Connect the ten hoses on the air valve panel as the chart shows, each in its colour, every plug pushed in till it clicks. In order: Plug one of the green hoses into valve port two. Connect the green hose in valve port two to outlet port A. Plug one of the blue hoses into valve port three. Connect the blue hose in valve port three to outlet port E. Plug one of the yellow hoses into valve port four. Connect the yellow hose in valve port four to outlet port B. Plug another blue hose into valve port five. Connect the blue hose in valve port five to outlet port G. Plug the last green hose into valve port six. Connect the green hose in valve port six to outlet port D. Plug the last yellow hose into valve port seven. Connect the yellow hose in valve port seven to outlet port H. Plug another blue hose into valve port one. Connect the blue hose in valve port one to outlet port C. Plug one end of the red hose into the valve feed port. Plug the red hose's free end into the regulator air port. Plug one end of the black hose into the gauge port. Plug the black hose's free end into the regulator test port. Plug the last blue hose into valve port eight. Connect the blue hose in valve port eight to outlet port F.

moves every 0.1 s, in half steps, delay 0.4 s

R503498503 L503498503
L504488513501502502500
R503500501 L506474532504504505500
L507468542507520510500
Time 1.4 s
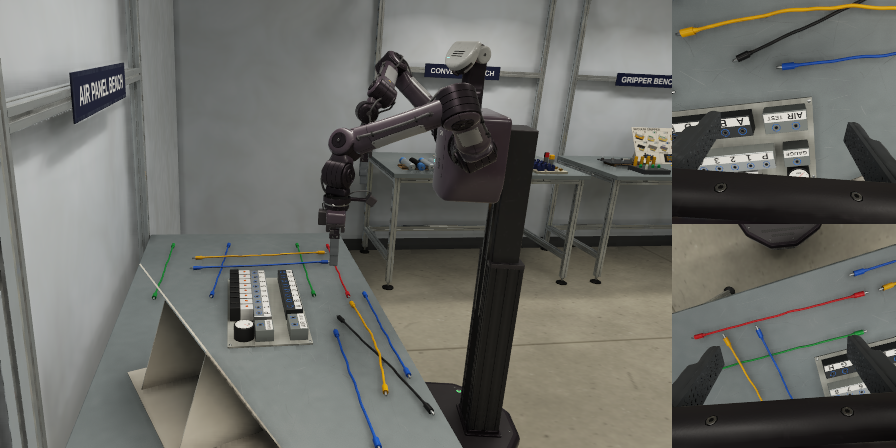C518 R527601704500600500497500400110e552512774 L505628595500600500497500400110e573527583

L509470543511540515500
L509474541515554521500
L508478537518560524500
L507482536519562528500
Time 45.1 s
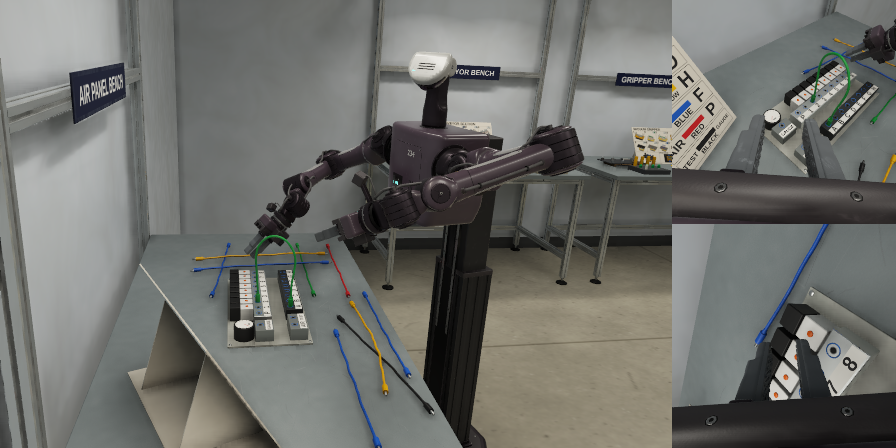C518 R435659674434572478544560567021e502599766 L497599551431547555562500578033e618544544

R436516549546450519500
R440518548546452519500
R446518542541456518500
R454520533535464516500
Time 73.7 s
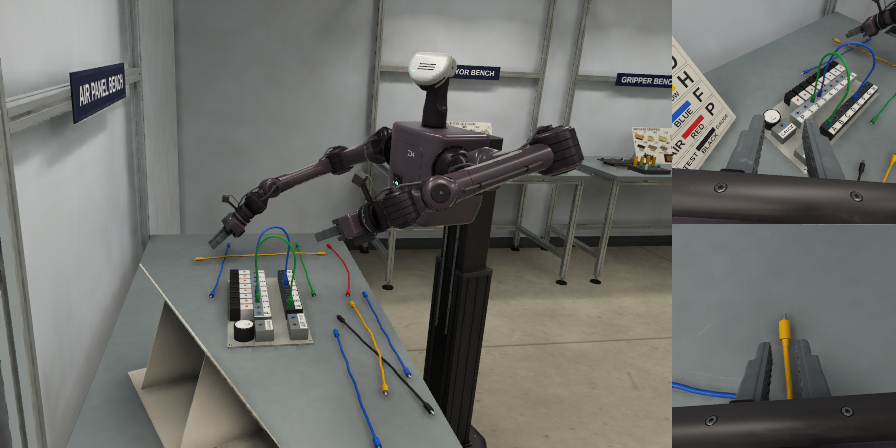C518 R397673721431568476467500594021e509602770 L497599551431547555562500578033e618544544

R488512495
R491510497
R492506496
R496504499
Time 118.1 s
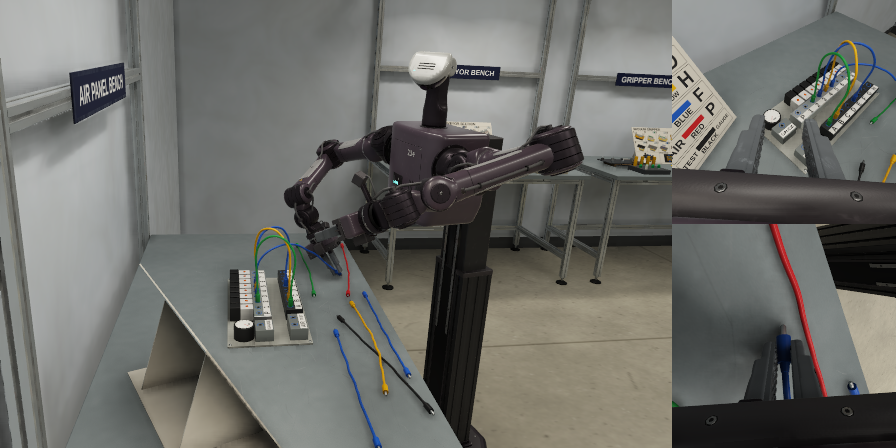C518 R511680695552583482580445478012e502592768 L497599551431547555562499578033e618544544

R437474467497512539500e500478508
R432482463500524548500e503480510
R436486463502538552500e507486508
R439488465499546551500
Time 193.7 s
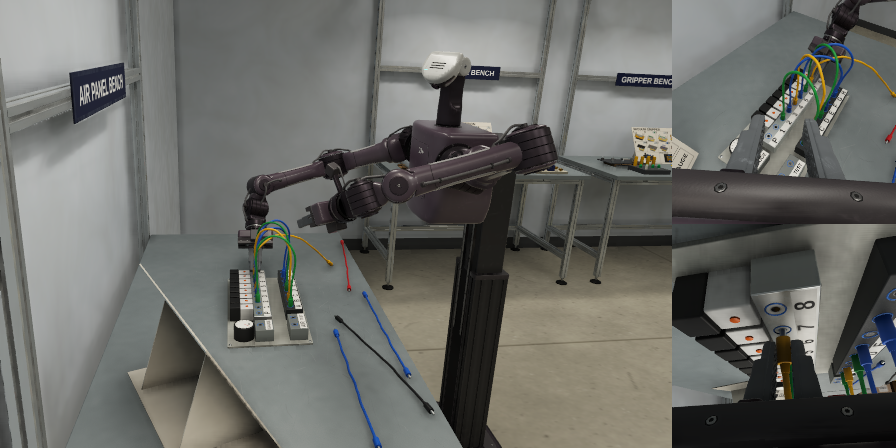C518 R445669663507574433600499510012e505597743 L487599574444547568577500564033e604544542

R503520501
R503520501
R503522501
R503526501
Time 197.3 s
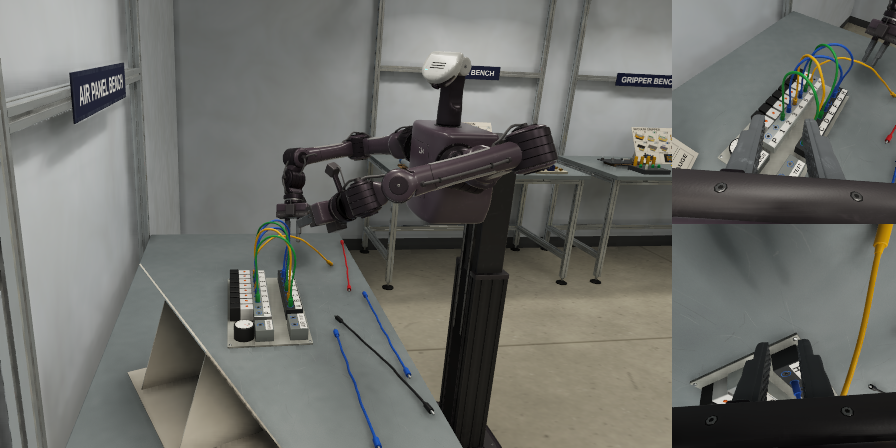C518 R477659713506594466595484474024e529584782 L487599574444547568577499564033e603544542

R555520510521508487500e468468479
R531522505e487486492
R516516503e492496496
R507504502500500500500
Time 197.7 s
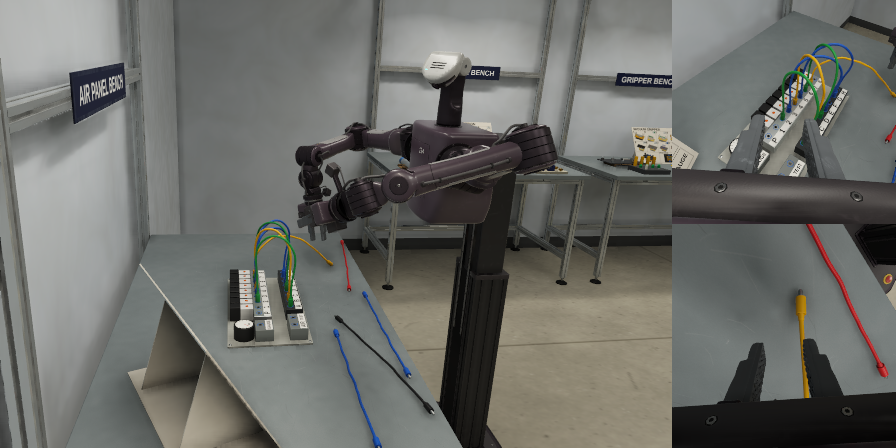C518 R497661719520598495585481451033e524574780 L487599574444547568577499564033e604544542

hold
hold
hold
hold
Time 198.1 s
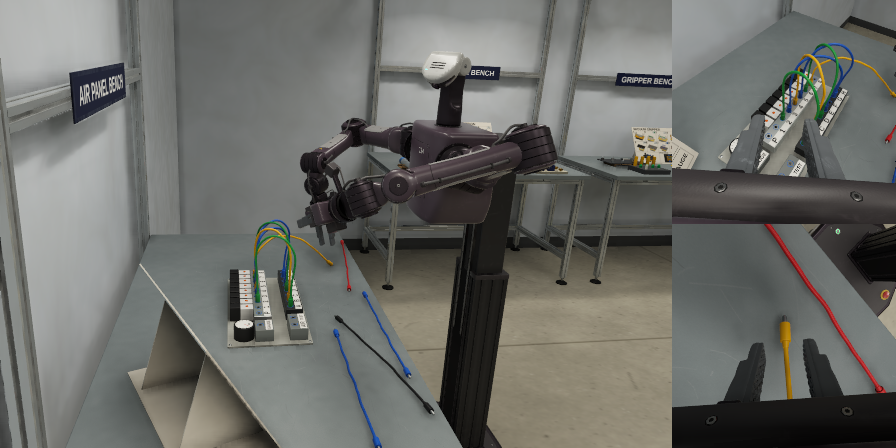C518 R502664719522598498584480449033e524573779 L487599574444547568577500564033e603543542

R500500500
hold
R500500500
hold
hold
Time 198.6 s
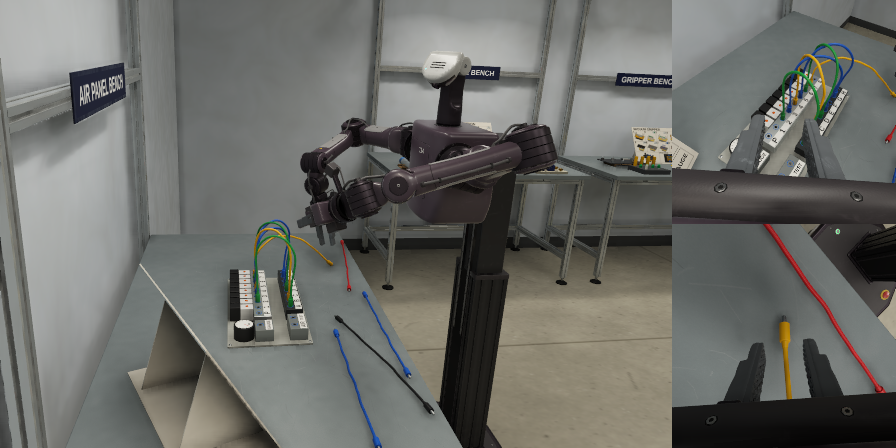C518 R502664719522598498584480449033e523573779 L487599574444547568577499564033e603544542

hold
R503514495502502499496e486496488
R503532491e475496481
R503540491502502499500e474498479
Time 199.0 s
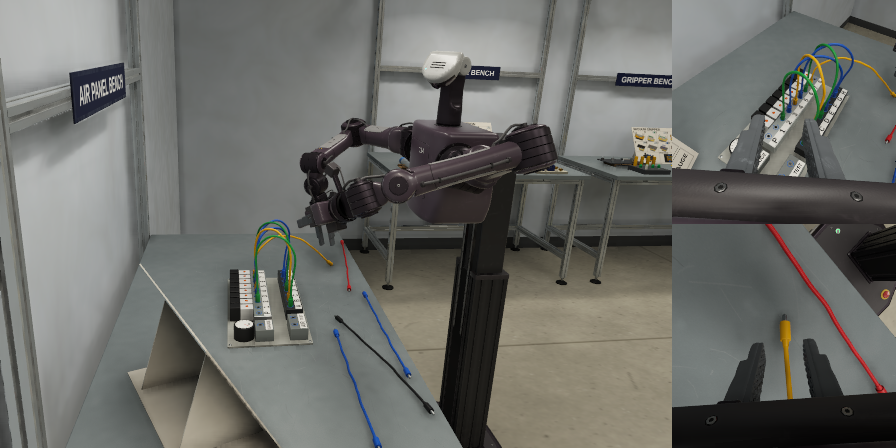C518 R501664719522598498584480449033e523573779 L487599574444547568577499564033e603544542

R506542492502504499500e474500479
R506538494e482504483
R508532498500502500500
R508526500
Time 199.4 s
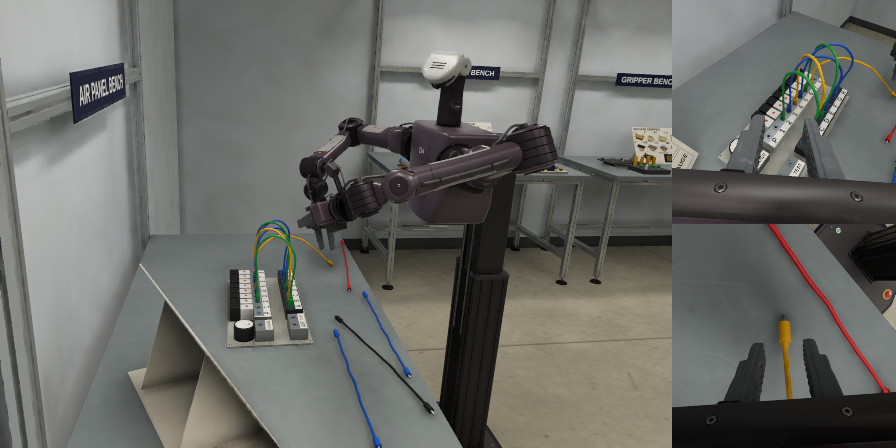C518 R502670717523597499583480448029e519572775 L487599574444547568577499564033e603544542

R507520502
R505516503
R507512502
R506508500
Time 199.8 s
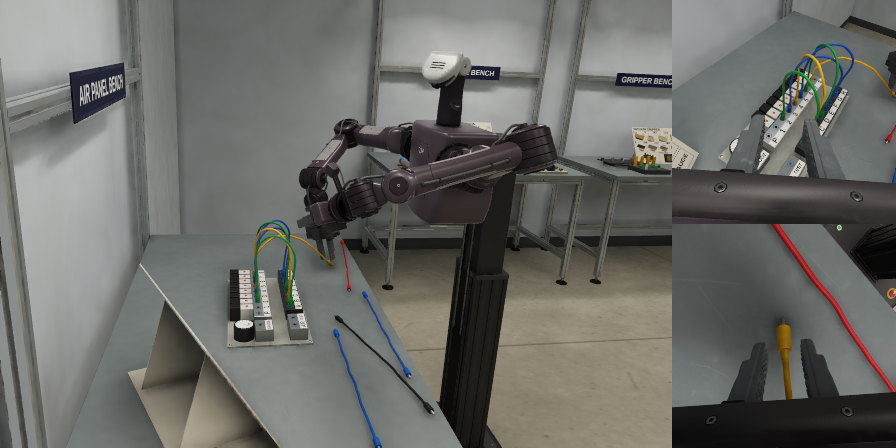C518 R503678716523597500582480446029e517574773 L487599574444547568577500564033e603544542

R503504501
R501502502
hold
hold
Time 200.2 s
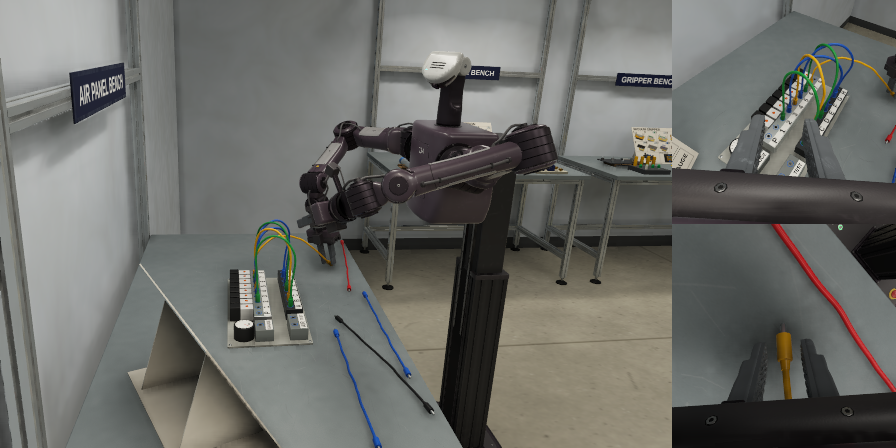C518 R504680716523597500582480446029e517575773 L487599574444547568577499564033e603544542

R503498501500500500471
hold
hold
hold
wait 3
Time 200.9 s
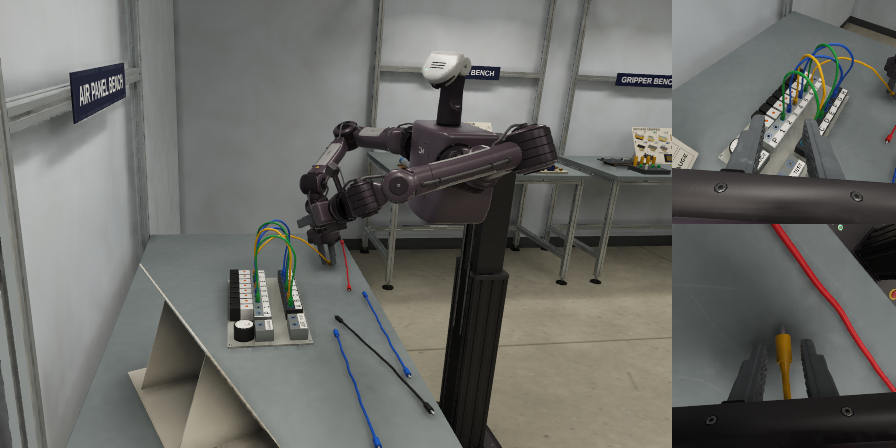C518 R504681716523597500582480446029e517575773 L487599574444547568577499564033e603544542

hold
R502484493
R498470482499502503500
R489474466497512516500
R477486453494526529500
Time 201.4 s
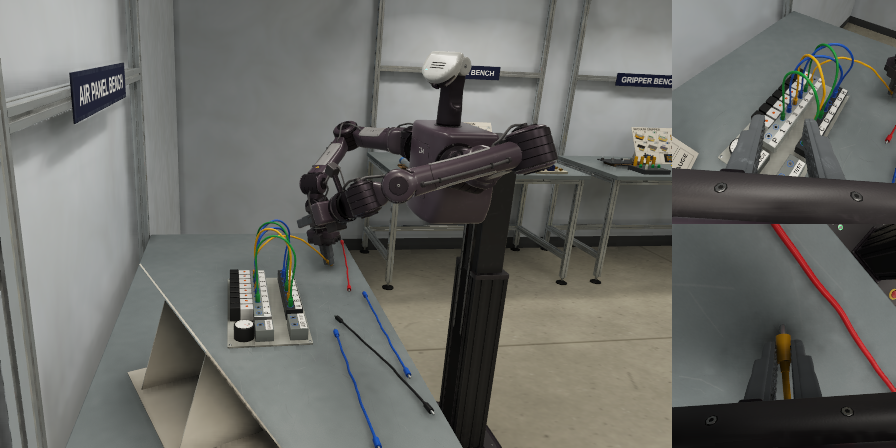C518 R504681716523597500582480446012e517575773 L487599574444547568577499564033e603544542

R465490448491534537500
R454490447487538540500
R444488448487540540500e494504494
R439482446485542538500e487504485
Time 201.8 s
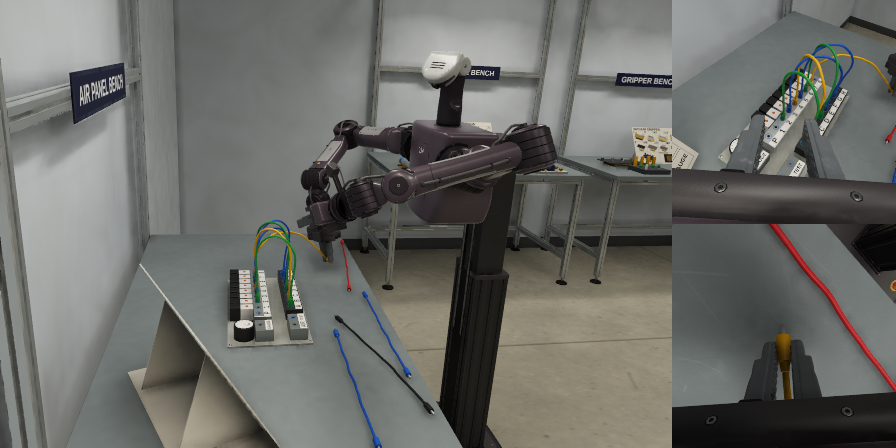C518 R502676710515599497579486441012e517574773 L487599574444547568577499564033e603544542

R437478446485540538500e482508476
R435474445485538538500e475512472
R432468444483538541500e470514463
R435464445482538541500e469516455
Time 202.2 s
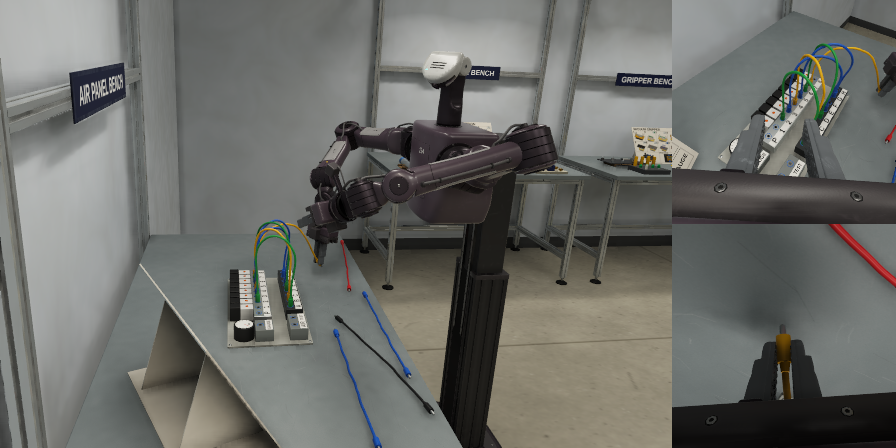C518 R490674698483598488560501420012e516575772 L487599574444547568577500564033e603544542

R442468449482532537500e470516453
R453474456485524532500
R465490469492514521500
R478504484497504511500
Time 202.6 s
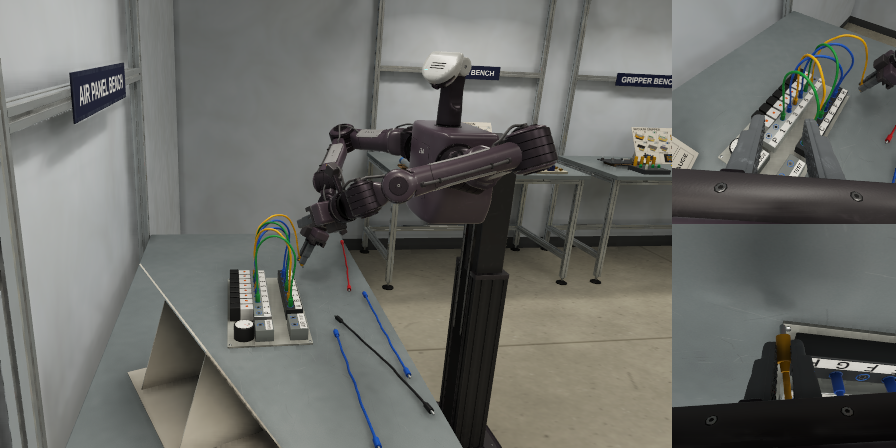C518 R475668685451586487532504405012e510578764 L487599574444547568577499564033e603544542

R490504495
R500502500
R503500501500500500500
hold
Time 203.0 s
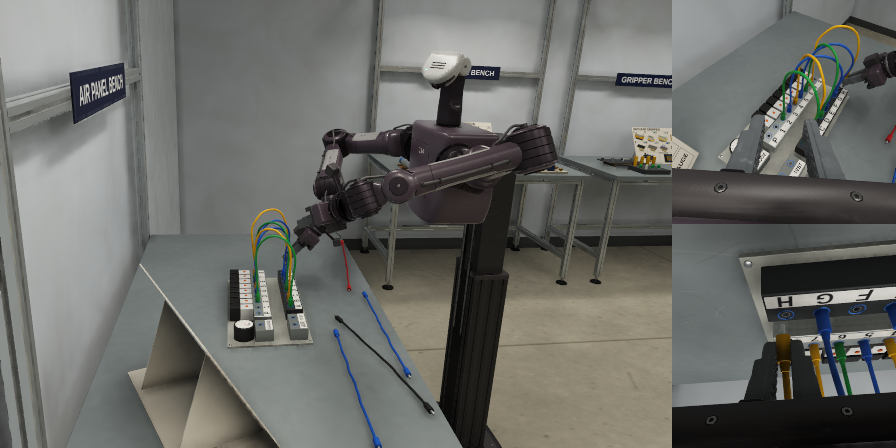C518 R465664676433574489517500401011e506582757 L487599574444547568577499564033e604544542

hold
R501500504
R501504504
R501506504
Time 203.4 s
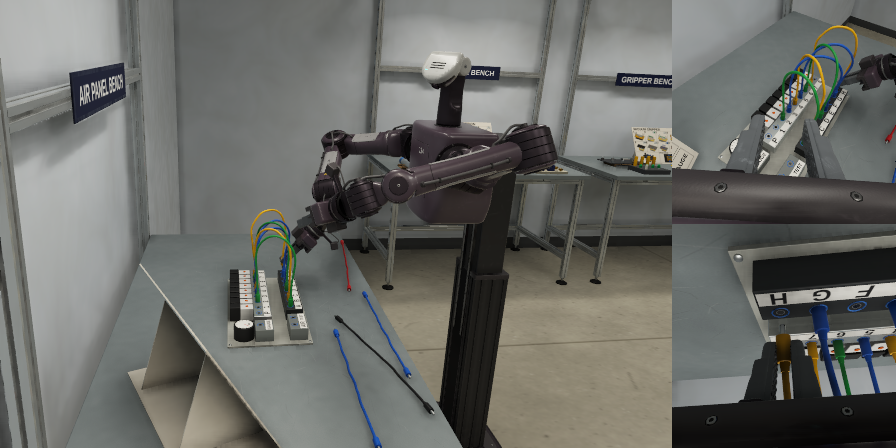C518 R465665676432573489517500401012e506582757 L487599574444547568577500564033e604544542

R501508504
R501508502499500498500
R501508502
R501508502
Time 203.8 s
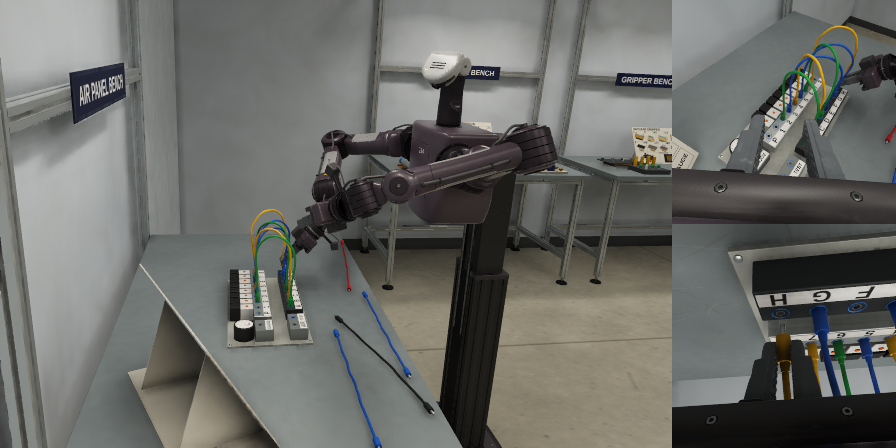C518 R465665676432573489517500401012e506582757 L487599574444547568577499564033e604544542

R503510501
R503508501
R501508504e496496495
R501510504
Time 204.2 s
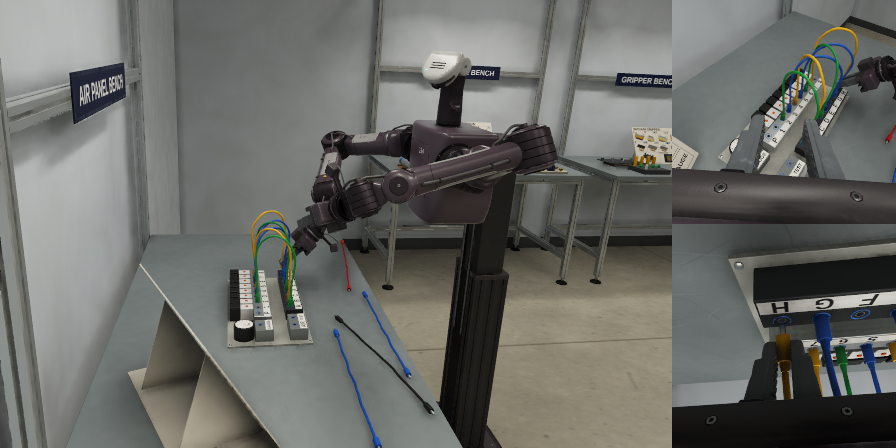C518 R464668676433574489517500401011e506583756 L487599574444547568577499564033e604544542

R501512502
R501514502
R501516504
R501518504
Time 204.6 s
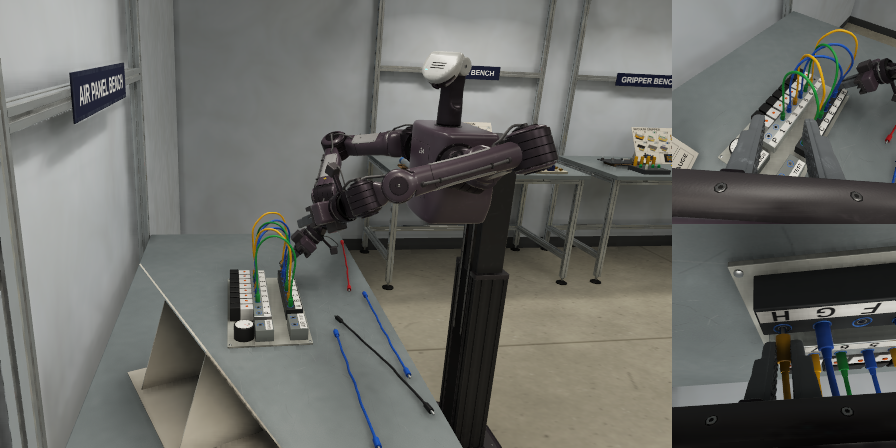C518 R464669676433573488517500401012e506582756 L487599574444547568577500564033e603544542

R501518502
R501518504
R501522504
R501526504
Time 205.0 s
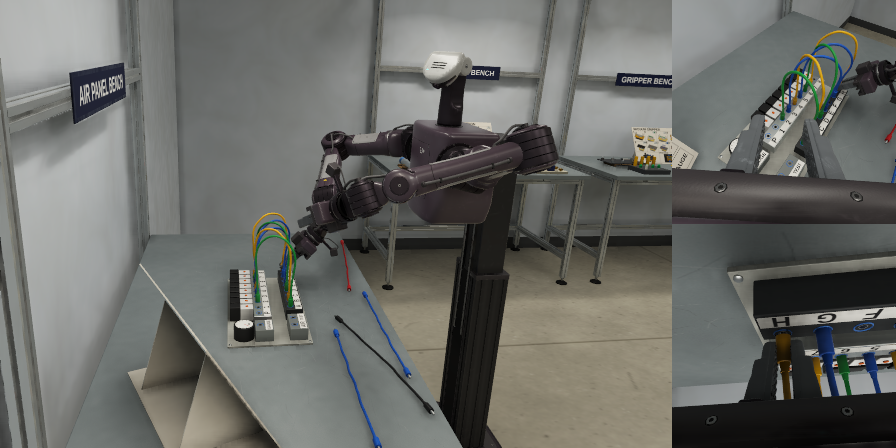C518 R464671676432573488517500401012e506583756 L487599574444547568577500564033e603544542

R501522504
R501518504
R501512504
R501508504
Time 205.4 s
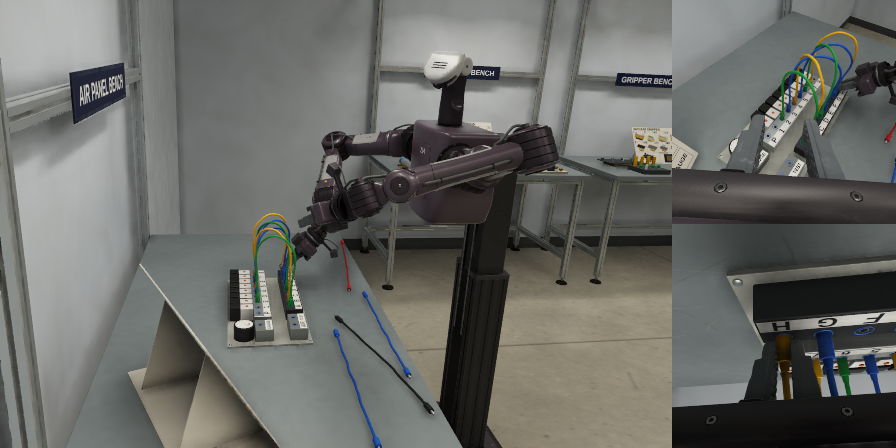C518 R465671676432572488517500401011e506583755 L487599574444547568577500564033e603544541

hold
hold
R501502502 L511514488
R501496502502500499514 L516530476
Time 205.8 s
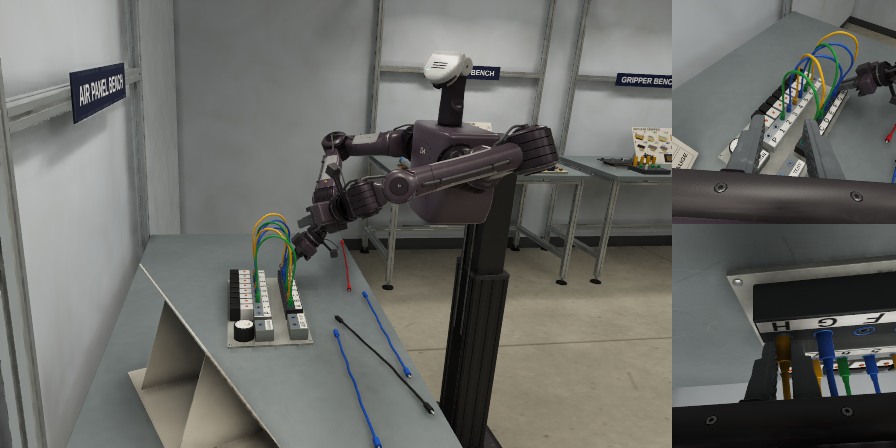C518 R464671676432573489517500401011e506583756 L487599574444547568577499564033e603544541

R501496502500500500512 L514522483
hold
hold
hold
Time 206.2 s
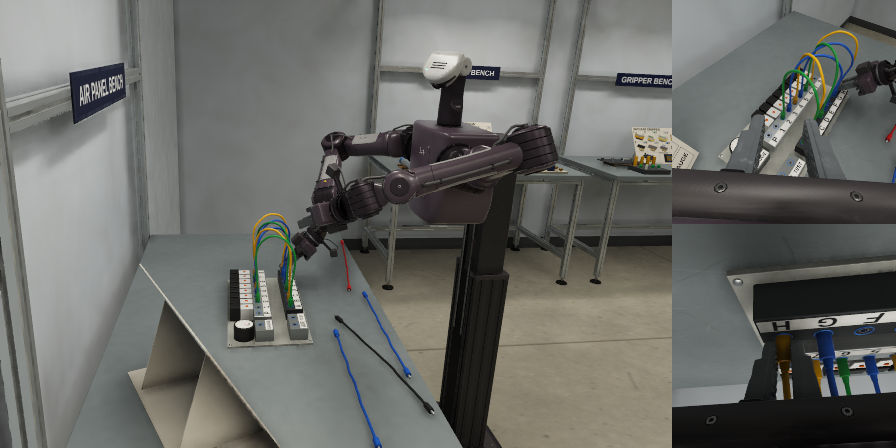C518 R464671676433573489517500401011e506584756 L488602572444547568577499564033e604544542

R503498503
R505498503 L503504497502498499500
R511488503e497494499 L515530481509494495500
R521476506e501492504 L528558462515486487500
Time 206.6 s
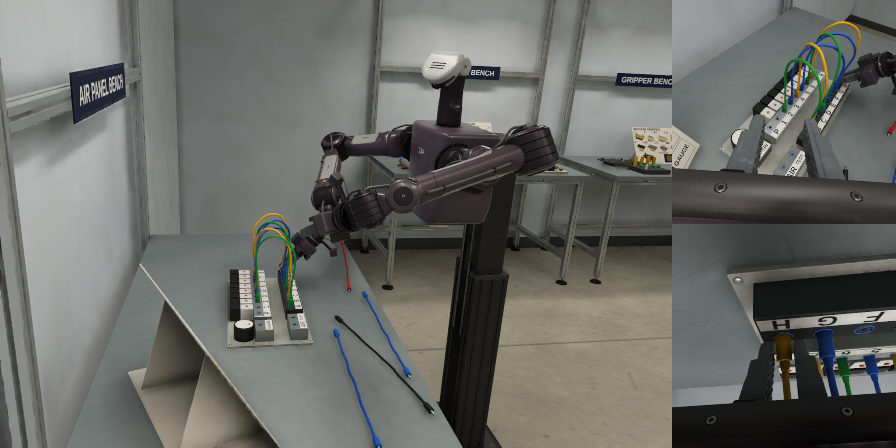C518 R464671676433573489517500401025e506583756 L489603570444547568577500564033e604544542

R533458506e506496511 L537576451516478478500
R543448510502500499500e504498511 L540582446512470471500
R538448520506494500500 L540586441506460465500
R524454528513488502500 L541586437500454460500
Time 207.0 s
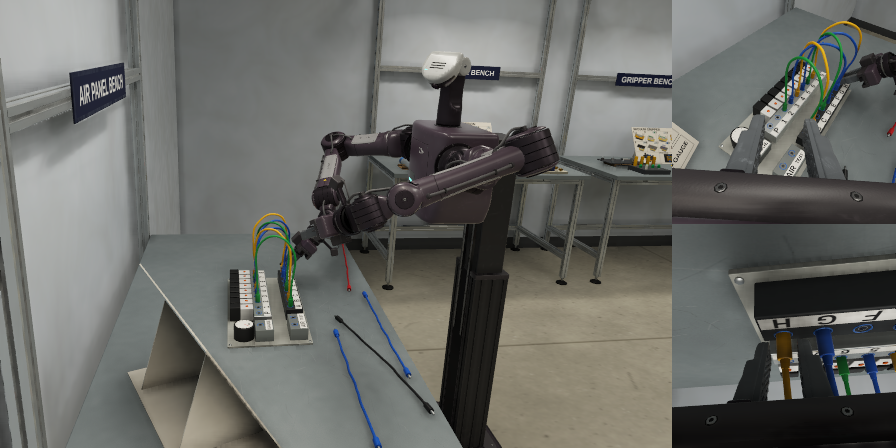C518 R466669676433573488517500401023e506582757 L491608567443546568575494566033e605546541

R509466529528474504500 L539582437498450459500
R498474528541460504500 L536576434496446461500
R493476525543452503500 L535568432495442464500
R491478526540446502500 L534562435494440466488
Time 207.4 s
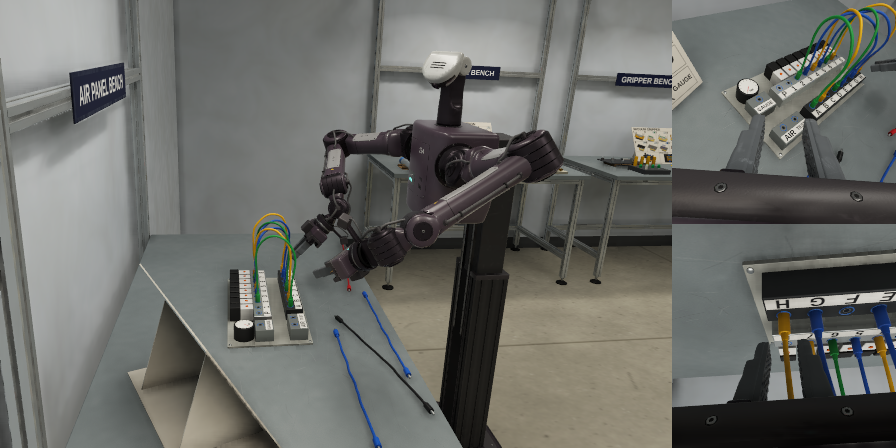C518 R474658679433573489521503402023e508580761 L499627553438555556551473582033e606545541

R489476524539442503500e534460542 L533554439492440469500
R489474524535442504500e539464544 L532550442491440471500
R489472524533440504500e543472549 L530546440490438476500
R488472523532440507500 L526540442489438478500
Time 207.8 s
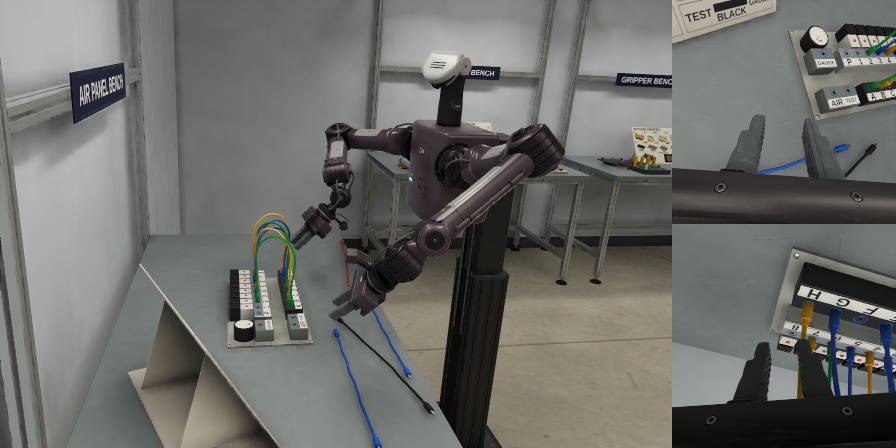C518 R473652685435575489549531419023e511573766 L506644538439574529504467594033e606544542

R486472523530438509500 L524536444485438479500
R486470523528438510510 L525532446482436483500
R486468523525438513500 L524526449481436485500
R486468523524438516500 L522522449477436488500
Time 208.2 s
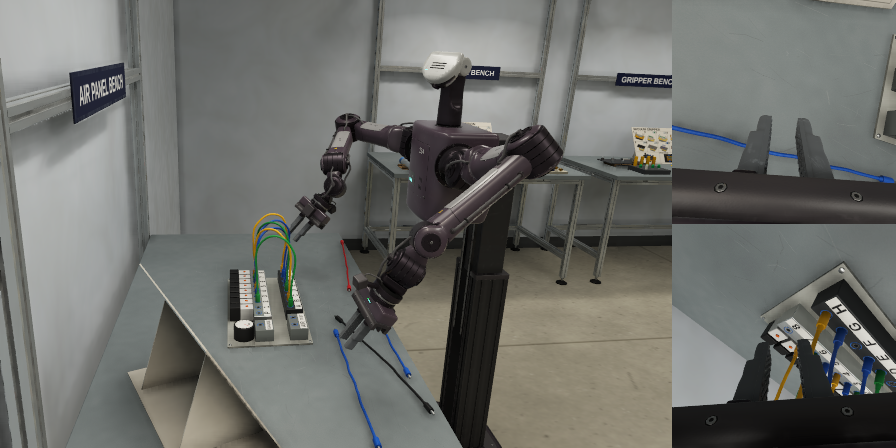C518 R470646690439577481576550459023e521567777 L513655524450587497454476586021e604547541

R489468524524438518500 L522518449474438491500
R488466523521438521500 L522516451470438493500
R488464523519438521500 L521512454467440496500
R489464524518438524500 L517508459466442498500
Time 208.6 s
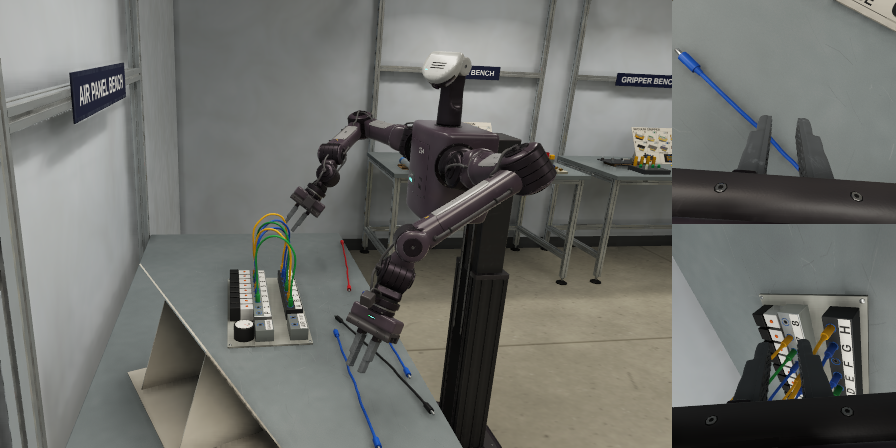C518 R467640695444577469579561509023e533566786 L518663512471589466417494555021e601560537

R489464526517438526500 L514504464468448504500
R491462526515440529500 L512504471473458506500
R491462526513442534500 L511510476483474505500
R493462525511442536500 L509516481493488504500
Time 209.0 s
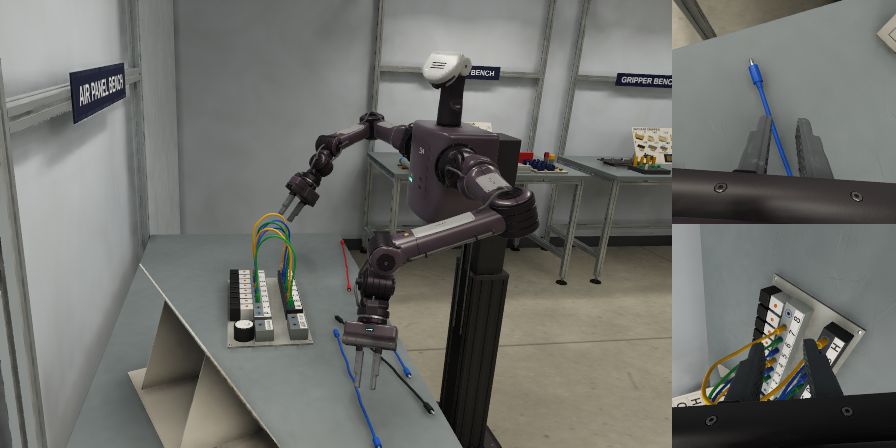C518 R464632699450575456554566552033e543568791 L523666501497579439401505511021e594587537

R495460525509442537500 L505510490
R497460524508444539500 L502502499501500502500
R496460526507448542500
R498460526506448544500
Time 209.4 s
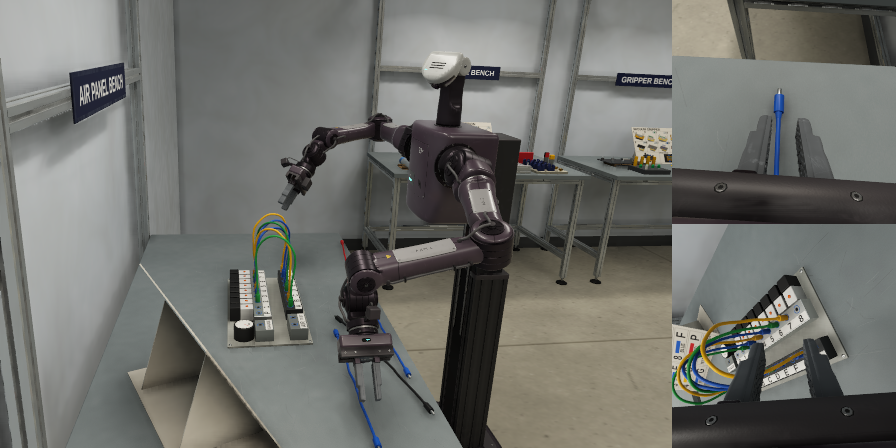C518 R461624705457569442508567574033e550570793 L525668494512568428401501484021e589596540

R500458527506450546500
R502458527505452549500
R504458526505456551500
R505460528508460552500
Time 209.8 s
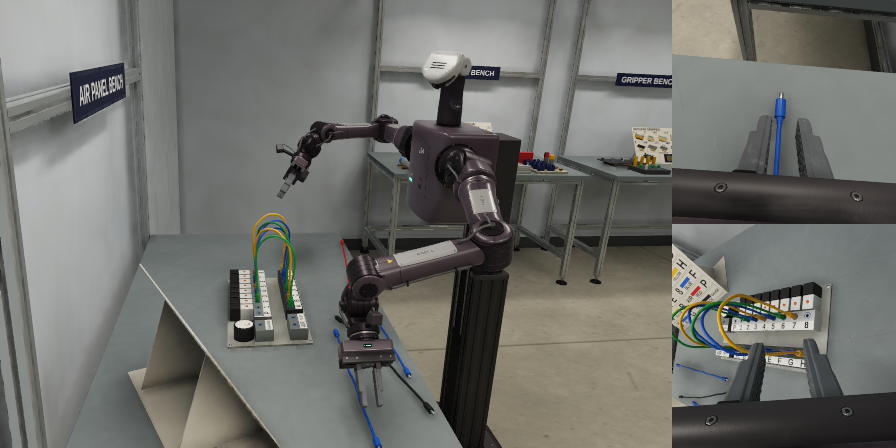C518 R460615710464561430458556571033e554571794 L525669493512568428401500483021e589596539

R506464527509466550500
R507468523509474543500
R510474518507482529500
R509478516503490516500
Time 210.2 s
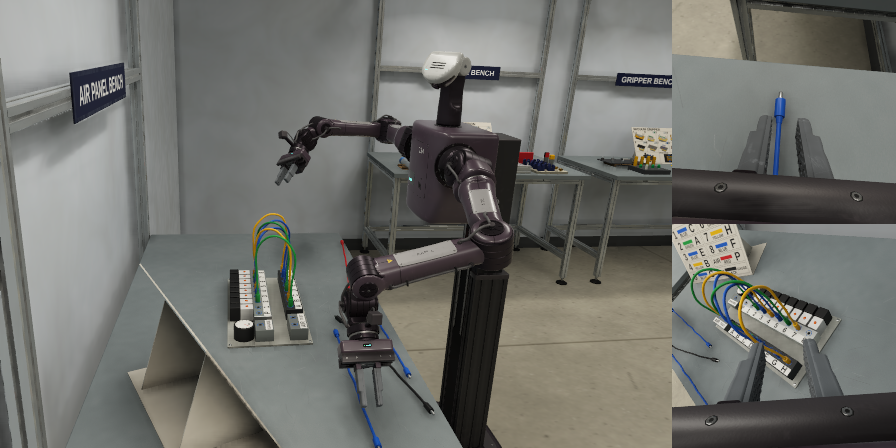C518 R460606716469552420419529550033e557572795 L525669493512568428401500484021e589596539

R506488511500496508500
R503496503
hold
hold
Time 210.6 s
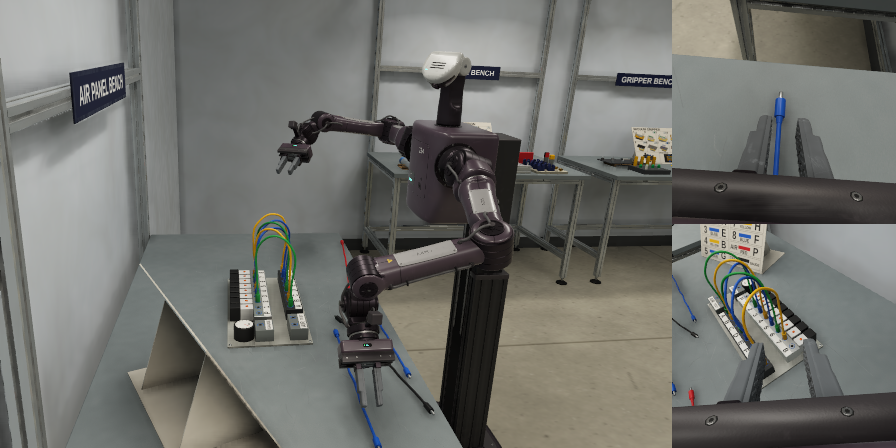C518 R462600721470548418407502536033e560572796 L525669493512568428401500484021e589596539

hold
hold
L502500499
hold
hold
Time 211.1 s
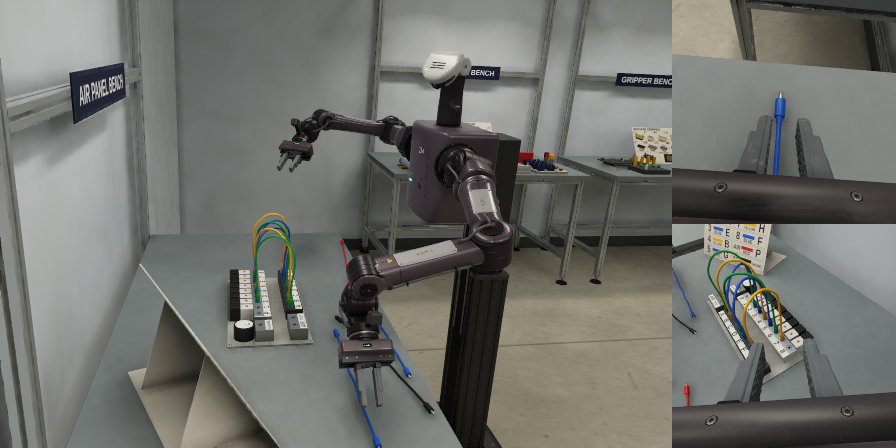C518 R462599721469547417406500535033e560572796 L525669493512568428401500484021e589596539

hold
L504512492
L508526485500498500500
L510532478
L509534476
L510528478
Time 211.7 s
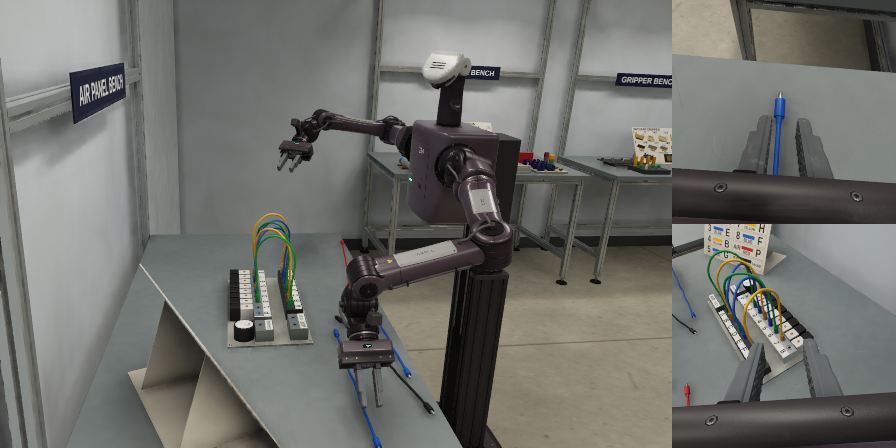C518 R462599721469547417406500535033e560572796 L525669493512568428401500484021e589596539

L509522481
L505516484
L504512486
L503508489
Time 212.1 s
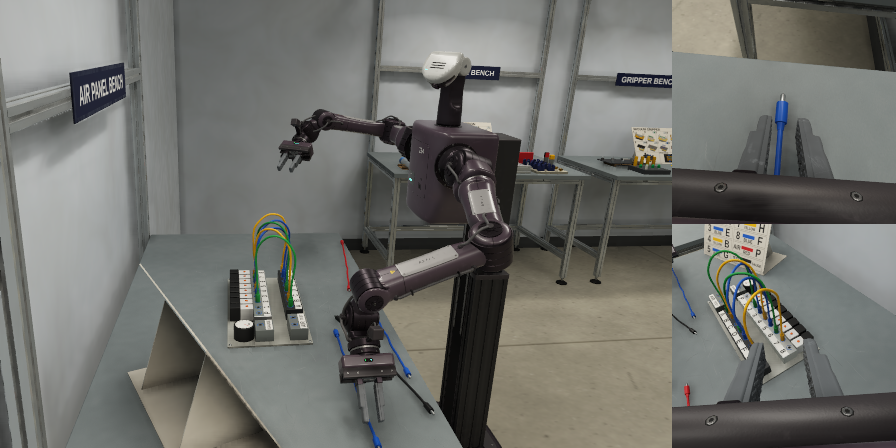C518 R462599721469547417406500535033e560572796 L527677488513568428402500482021e589597540

L504508492
L503504495
L503502497
hold
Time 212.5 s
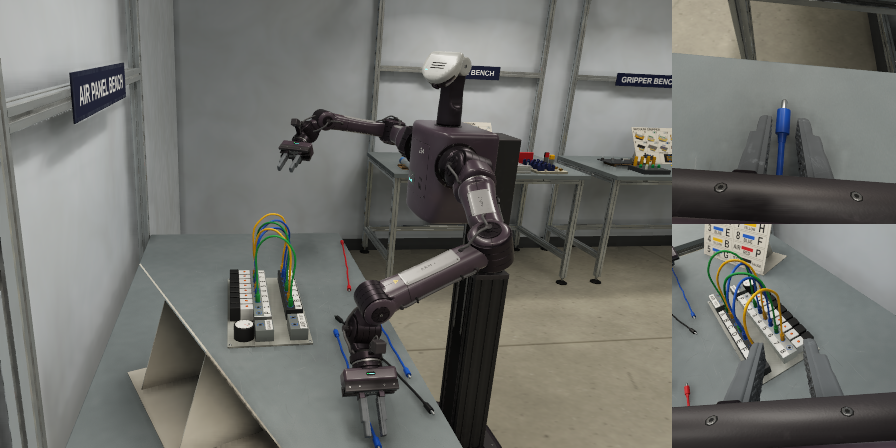C518 R462599721469547417406500535033e560572796 L528681484513568428402500483021e589597540

hold
L503498501500500500479
hold
hold
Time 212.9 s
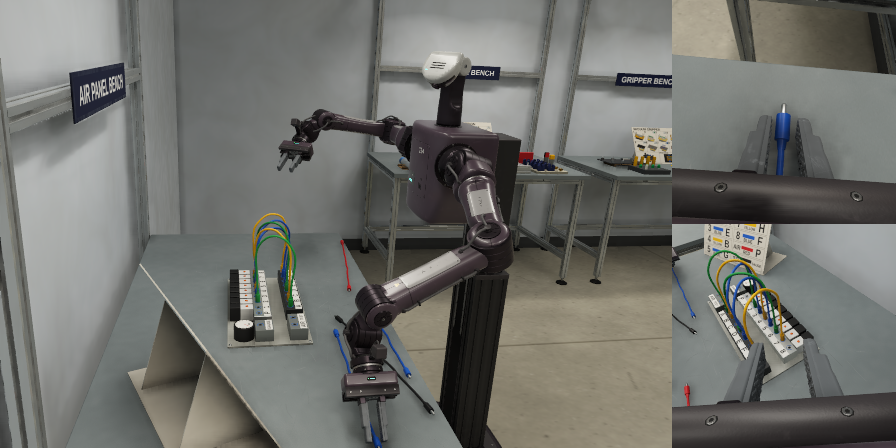C518 R462599721469547417406500535033e560572796 L528682483513568428402500483021e589597540

hold
hold
hold
L497478509
L488460523
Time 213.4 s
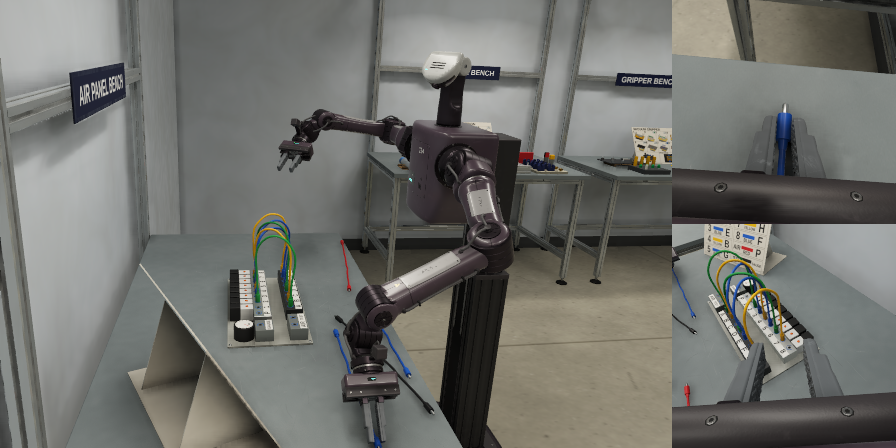C518 R462599721469547417406500535033e560572796 L528682483513568428402500483012e589597540

L478454545505498503500
L470458560509498501500
L474470550511502501500
L482482535512502498500
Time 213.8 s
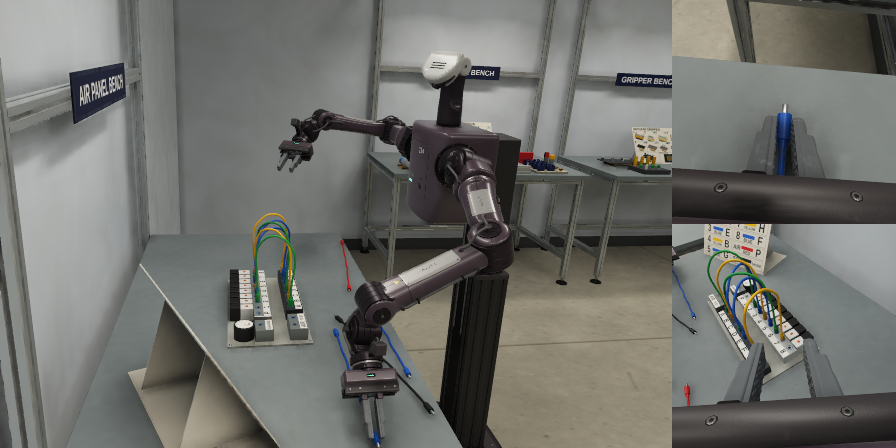C518 R462599721469547417406500535033e560572796 L527678485512568428401500483012e589596540

L488488529514502498500
L488488527512504498500e484500501
L488490527512504498500e480486496
L482488529513506500500e472464490
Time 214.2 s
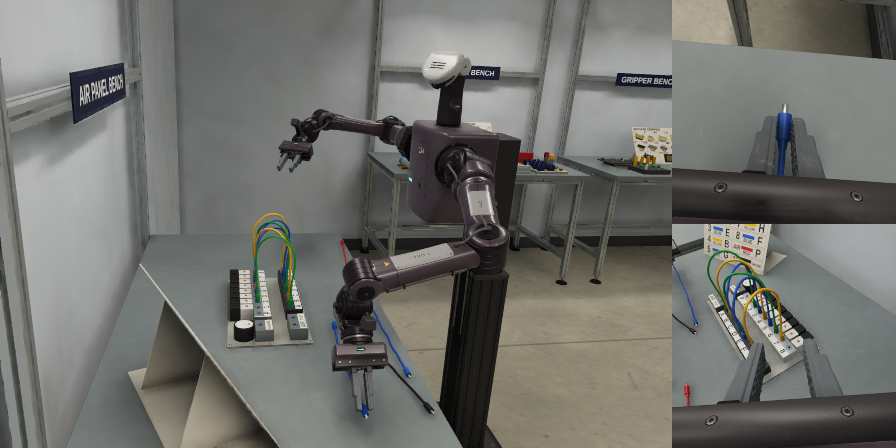C518 R462599722469547417406500535033e560572796 L521671496512574434401501484012e586599541

L484486530515506500500e471446486
L484484536520506498500e469442489
L480482548526510496500e468446493
L476480556528512495500e467448496
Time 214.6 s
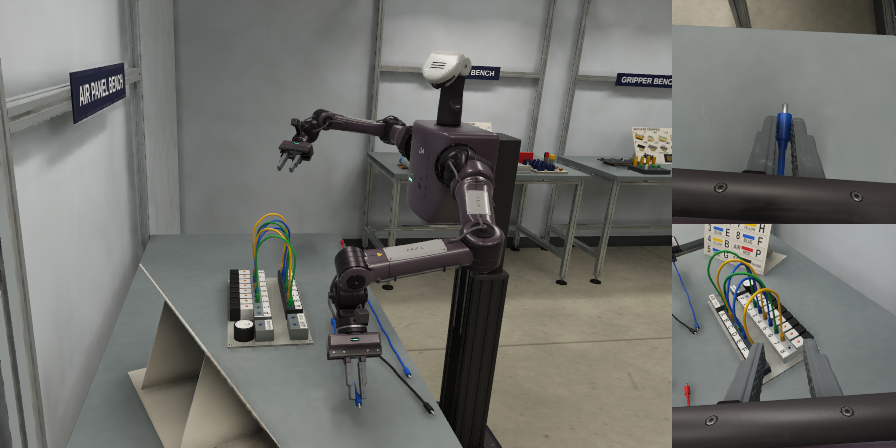C518 R462599721469547417406500535033e560573796 L517669502510580440401503488012e582595540

L468476566533516498500e470454499
L457470583544522499500e467458502
L450468595550526499500e466464504
L449466598551528501500e466468506
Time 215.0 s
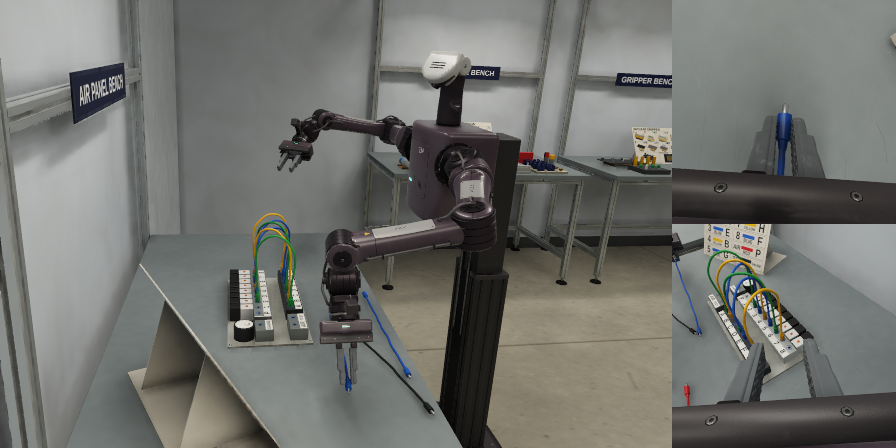C518 R462599721469547417406500535033e560572796 L512666512508589455400507496012e576582537

L448468600549532503500e465472509
Re496498499 L448468600550534507500e462472512
Re496498501 L448468600549532510500e461472514
L446468601548532512500e457470518
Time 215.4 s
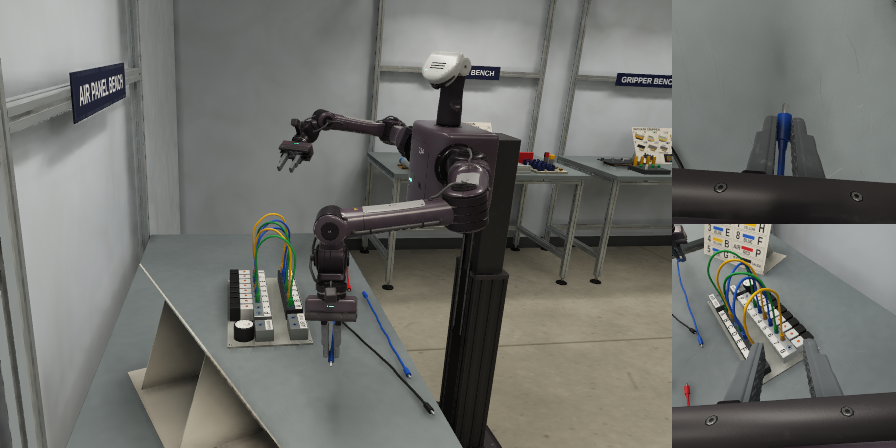C518 R462599722469547417406500535033e560573796 L502659532503599487402505517012e570574538

L448470600544534513500e454478521
L450470600543532516500e458492520
L450472600541530518500e460506519
L449472598538528520500e458510520
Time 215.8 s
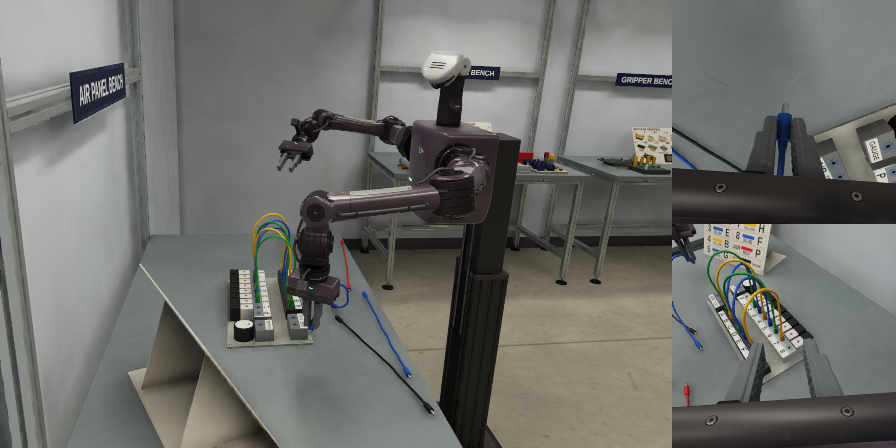C518 R462599722469547417406500535033e560572796 L490652554499597524409489540012e563567540

L448476596536526520500
L446480596534524521500
L446486588524518518500
L448492575514512510500
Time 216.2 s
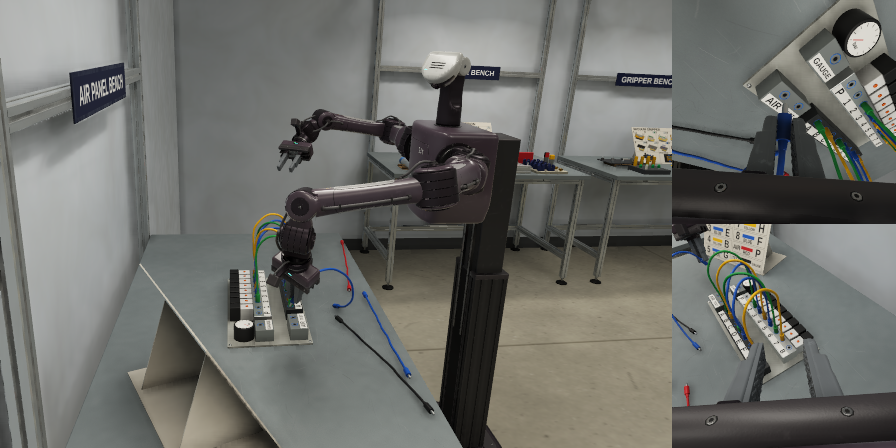C518 R462599722469547417406500535033e560572796 L478646576496585553424463553012e555567544

L457498557508496498500
L469504541503476484500
L476510531503464476500
L480516529504460472500
